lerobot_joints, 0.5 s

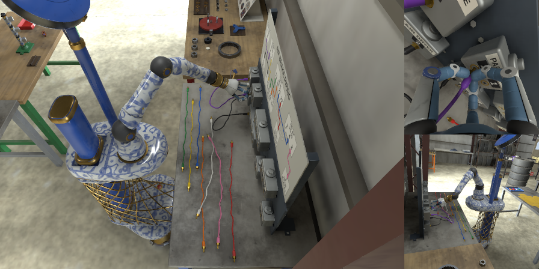R joints -45 44 -5 90 84 -33 4, 668 337 210, 87 -1 -50, 24 -86 44, 8, tips 0 -13 133, 7 4 128, -11 10 133. Torso joints 572. Base. Camera 475 -745 1305, -4 59 -81, 100 3 -3
{"j1.pos": -44.6, "j2.pos": 43.6, "j3.pos": -5.2, "j4.pos": 90.0, "j5.pos": 84.1, "j6.pos": -33.1, "j7.pos": 3.8, "grip.pos": 6, "thumb_x.pos": 0.0, "thumb_y.pos": -12.9, "thumb_z.pos": 132.6, "index_x.pos": 7.1, "index_y.pos": 3.6, "index_z.pos": 127.7, "middle_x.pos": -10.9, "middle_y.pos": 10.2, "middle_z.pos": 132.9, "t1.pos": 572.4, "forward.pos": 0.0, "left.pos": 0.0, "turn_left.pos": 0.0}

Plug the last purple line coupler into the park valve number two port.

{"j1.pos": -44.8, "j2.pos": 44.4, "j3.pos": -5.9, "j4.pos": 89.4, "j5.pos": 81.5, "j6.pos": -33.5, "j7.pos": 6.3, "grip.pos": 0, "thumb_x.pos": 0.0, "thumb_y.pos": -1.9, "thumb_z.pos": 125.7, "index_x.pos": 2.2, "index_y.pos": 1.7, "index_z.pos": 124.8, "middle_x.pos": 1.7, "middle_y.pos": 0.7, "middle_z.pos": 122.5, "t1.pos": 572.5, "forward.pos": 0.0, "left.pos": 0.0, "turn_left.pos": 0.0}
